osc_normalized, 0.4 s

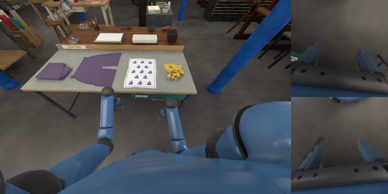R 391 -243 808, 0 0 -100, 0 100 0, 94. L 520 146 874, 0 0 -100, 0 100 0, 94. Base. Head -11 55. Camera 100 -14 1586, 56 -11 -82, -20 -98 0

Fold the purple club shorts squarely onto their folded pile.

[0.000, 0.000, 0.000, 0.000, 0.000, 0.000, -1.00, 0.000, 0.000, 0.000, 0.000, 0.000, 0.000, -1.00, 0.180, 0.764, -0.057, 0.000, 0.000]
